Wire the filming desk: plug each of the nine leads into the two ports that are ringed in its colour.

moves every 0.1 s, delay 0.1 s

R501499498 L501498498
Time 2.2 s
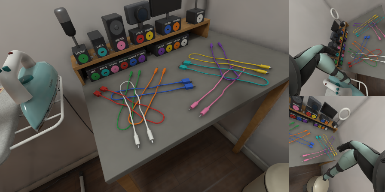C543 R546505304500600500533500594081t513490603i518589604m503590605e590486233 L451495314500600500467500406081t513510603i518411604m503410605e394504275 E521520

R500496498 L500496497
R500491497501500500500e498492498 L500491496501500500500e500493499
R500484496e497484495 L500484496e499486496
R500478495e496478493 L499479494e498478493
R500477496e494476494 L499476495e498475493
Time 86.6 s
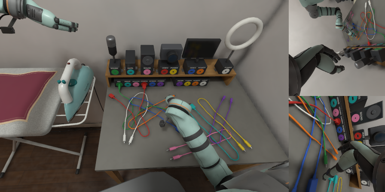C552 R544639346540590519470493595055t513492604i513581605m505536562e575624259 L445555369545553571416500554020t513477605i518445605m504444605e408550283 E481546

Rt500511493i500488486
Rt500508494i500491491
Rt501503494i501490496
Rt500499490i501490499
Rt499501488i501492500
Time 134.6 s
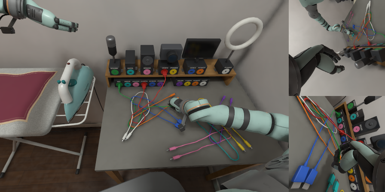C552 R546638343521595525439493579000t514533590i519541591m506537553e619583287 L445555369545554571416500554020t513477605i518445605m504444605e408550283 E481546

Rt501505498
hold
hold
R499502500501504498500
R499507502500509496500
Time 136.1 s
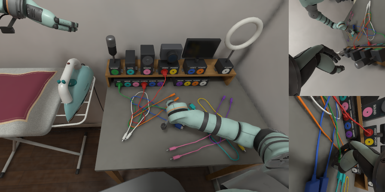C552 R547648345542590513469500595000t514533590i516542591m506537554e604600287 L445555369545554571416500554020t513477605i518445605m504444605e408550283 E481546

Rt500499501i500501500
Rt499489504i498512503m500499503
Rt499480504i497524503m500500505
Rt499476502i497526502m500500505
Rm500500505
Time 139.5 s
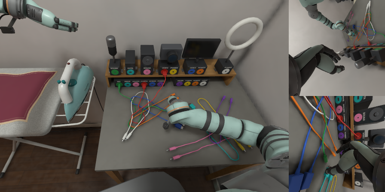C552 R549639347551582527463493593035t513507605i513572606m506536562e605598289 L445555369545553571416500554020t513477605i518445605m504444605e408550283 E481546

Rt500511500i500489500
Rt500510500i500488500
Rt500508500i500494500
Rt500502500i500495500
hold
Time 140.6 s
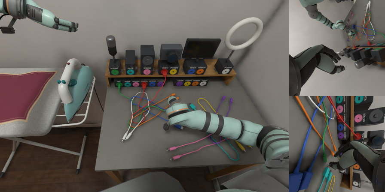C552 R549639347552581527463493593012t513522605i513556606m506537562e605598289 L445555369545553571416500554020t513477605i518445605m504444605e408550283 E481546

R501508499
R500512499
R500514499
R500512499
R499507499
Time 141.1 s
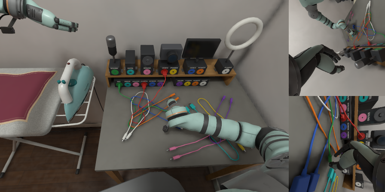C552 R549646347552581527463493593012t513522605i513556606m506537562e604600288 L445555369545554571416500554020t513477605i518445605m504444605e408550283 E481546

hold
R500499498
hold
hold
Rt500503500i500496500
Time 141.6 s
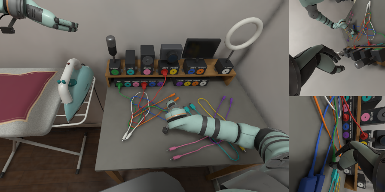C552 R549647347552581527463493593012t513522605i513556606m506537562e604600288 L445555369545553571416500554020t513477605i518445605m504444605e408550283 E481546

Rt499505500i500494500
Rt499505500i500493500
Rt500505500i501493500
Rt500505500i501493500
Rt500502499i500496499
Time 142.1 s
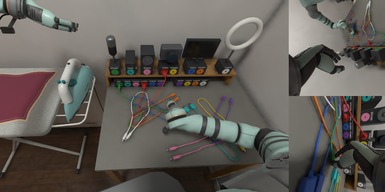C552 R549647347552581527463493593003t512527605i513549607m506537562e604600288 L445555369545553571416500554020t513477605i518445605m504444605e408550283 E481546

Rt501507498i501492497m500500499
Rt502512496i503486494m500500497
Rt502518494i503485493
R500496499t502518493m500500497
R500491499t502520493i502484493m500500497
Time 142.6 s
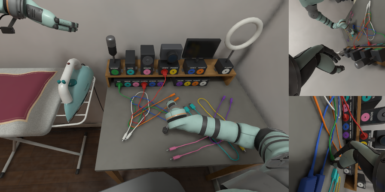C552 R549646347552581527463493593001t512528604i515546606m506537559e604600288 L445555369545553571416500554020t513477605i518445605m504444605e408550283 E481546

R500482499
R500476499t503518494i502482493m500500497e502494505
R500478499
R500483500
R500491499i501481492m500500498
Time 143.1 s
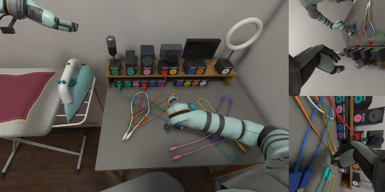C552 R549637347552581527463493592000t511530604i516548607m506537556e605598289 L445556369545553571416500554020t513477605i518445605m504444605e408550283 E481546

R500496499
Rt505516494m500500498
hold
R499498498501499500500
R494497494501497500500
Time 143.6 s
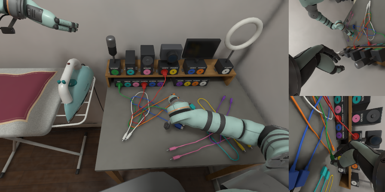C552 R549636346552581528462493592000t512530604i515548607m506537553e606598289 L445556369545554571416500554020t513477605i518445605m504444605e408550283 E481546

R488496489500495499500
R478494480500491499500
R468492472500487499500
R463490469500484498500e486509504
R460489471500483498500e482508509
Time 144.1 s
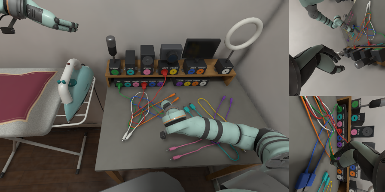C552 R533633334546579539442494581000t512530604i515548607m506537553e601602289 L445555369545553571416500554020t513477605i518445605m504444605e408550283 E481546

R456488478499483499500t505517494m500501499e476508513
R453487485499482499500e471507517
R451486491500482499500e469503521
R451486495500482499500e467499523
R452486501500482499500e468492526
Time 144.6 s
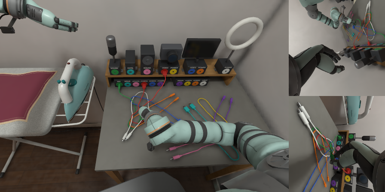C552 R509626329535579551420496560001t515529605i515548607m506538552e585605298 L445555369545553571416500554020t513477605i518445605m504444605e408550283 E481546

R454485507500483499500e471486529
R458484517501484499500e475478531
R460484525501484499500
R462483529500484500500
R463483532500484500500
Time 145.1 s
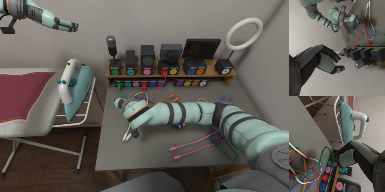C552 R483618341518577561405498530001t515529605i515547607m506538552e571594313 L445556369545553571416500554020t513477605i518445605m504444605e409551283 E481546

R467485535501484500500
R471487538501484500500
R478491542500485500500
R485495544500487500500
R493501541501490501500
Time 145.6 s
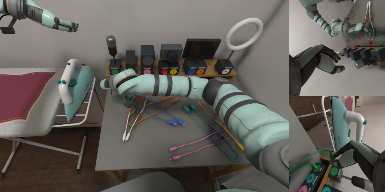C552 R470615361504576564400500505001t515529605i515547606m506538552e564579323 L445556369545553571416500554020t513477605i518445605m504444605e408551282 E481546

R500506535501493501500
R504508526
R506508518500499501500
R504504512
R502501507
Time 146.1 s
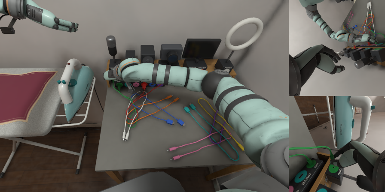C552 R471619374499576565400499499001t515529605i515547606m506538552e563576324 L445556369545553571416500554020t513477605i518445605m504444605e408551282 E481546

hold
hold
R500498499
hold
hold
R500498501499499500500
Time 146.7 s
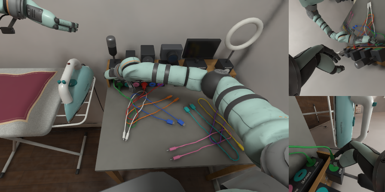C552 R471619375499576565400499499001t515529605i515547606m506538552e563576325 L445556369545553571416500554020t513477605i518445605m504444605e408551282 E481546

R500498504498497500500
R501498506498497500500
R501497506498498500500
R500497506
R500498505
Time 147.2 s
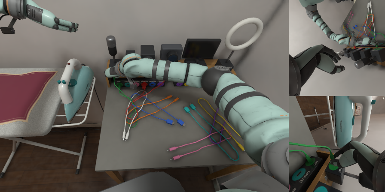C552 R471619379496578562400499495001t515529605i515547606m506538552e562572326 L445556369545553571416500554020t513477605i518445605m504444605e408551282 E481546

R500499505
R501499505500500500500
R501499505
R501499504
hold
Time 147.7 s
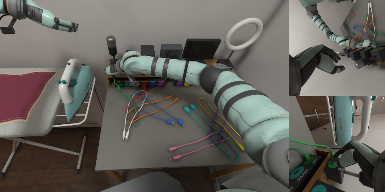C552 R470619381496578562400499494001t516529605i515547607m506538552e561571327 L445555369545553571416500554020t513477605i518445605m504444605e408551283 E481546

Rt501516494i502480491
hold
hold
Ri503482493
R502499502
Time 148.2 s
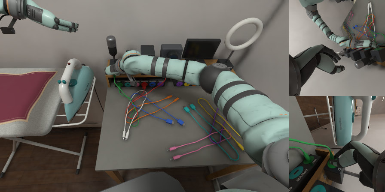C552 R470619381496578562400499494001t516528605i514546606m506538552e561571327 L445556369545553571416500554020t513477605i518445605m504444605e409550283 E481546

R502499501t500510497i501490496
R502499499t500501500i499498499
Rt500499500i499501500
R502499499t500499500i500501500
R501499495497500500500t500498499i499502499
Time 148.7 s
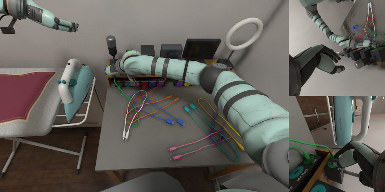C552 R471619381496578562400499495004t516526605i514548606m506538552e561571326 L445556369545553571416500554020t513477605i518445605m504444605e409551282 E481546

R501500491491500499500t500498499i499502499
R501500488487501499500t499493500i499508499m500500502
R501500487486501499500t498495500i499509499m500498504
R501499490489500499500t498499500i500505500m500499504e495492503
R501499494m500499506
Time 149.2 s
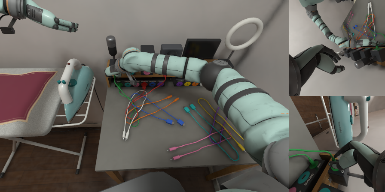C552 R471620376498589546400500495013t514521605i512556605m506537555e560568328 L445556369545553571416500554020t513477605i518445605m504444605e408551282 E481546

Rt499502500m500500504
Rt499501500i500499500
Rm499500502
hold
Rm500500502
Rm500500502
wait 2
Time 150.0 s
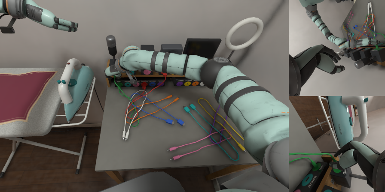C552 R471620375498590544400500495011t513523605i513556605m505536562e560567328 L445555368545553571416500554020t513477605i518445605m504444605e408550282 E481546

R501498499t500505500i500495500
R502498499
Rt500505500i500495500
R501498499t500505500i501495500
Rt500504500i501495500
Rt500505500i501494500
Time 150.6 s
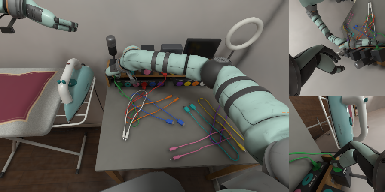C552 R472620375498590544400500495001t513529605i513550606m505536562e561567328 L445555368545553571416500554020t513477605i518445605m504444605e408550282 E481546

Rt499505500i500494500
Rt500501499i500498499
Rt500507498i501492498m500500499
Rt501512496i502487496m500500497
R500498501t501514496i502485495
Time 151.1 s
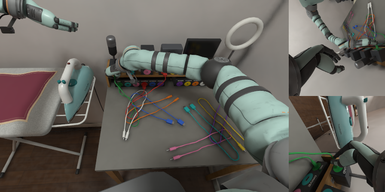C552 R472620375498590544400500495000t513532605i513547606m505536562e561567328 L445555369545553571416500554020t513477605i518445605m504444605e408550282 E481546

R499498503m500500497
R500498505m500500497
R501498508t500515495
R501499509m500500497
R501499508
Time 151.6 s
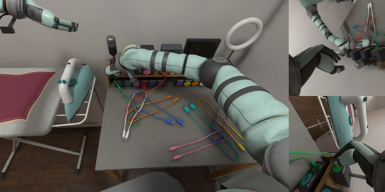C552 R471620377498590544400500495000t515531605i514545606m505536557e559567328 L445555369545553571416500554020t513477605i518445605m504444605e409550283 E481546

R502499506
Rm500500498
R502499505
hold
Rm500501499
R502499502
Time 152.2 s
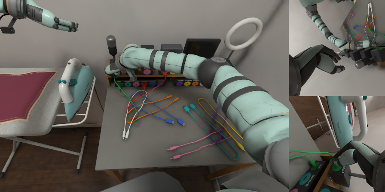C552 R471620378498590544400500495000t515532605i514545606m505537554e558567329 L445555369545553571416500554020t513477605i518445605m504444605e409550283 E481546

R502499499
R502499497
R502499495
hold
hold
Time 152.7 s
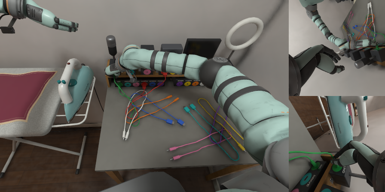C552 R471620376498590544400500495000t513533605i513546606m505537553e560567327 L445555369545554571416500554020t513477605i518445605m504444605e408550282 E481546

hold
hold
Rm500500499
Rt501508497i502491497m500500501
R500497497t500498499i500502499m500500505
Rt500491499i499508499m500499509
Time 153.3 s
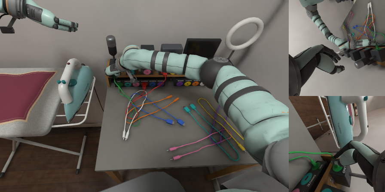C552 R471620376498590544400500495000t512532605i514547606m505537555e560567327 L445555368545553571416500554020t513477605i518445605m504444605e408550282 E481546

Rt501491500i499509499
Rt501492500i499509499
Rt500496500i499504500
Rt500499500i500501500
R501498499
R501493498
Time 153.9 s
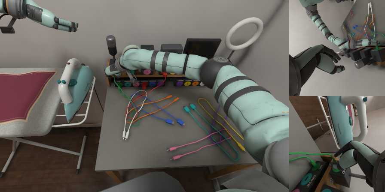C552 R471620376498590544400500495011t513523604i513556605m505537562e560567328 L445555369545553571416500554020t513477605i518445605m504444605e408550282 E481546

R501487496
R503481492499501499500
R508476488498503498500
R518476483496507496500
R530481480494512494500
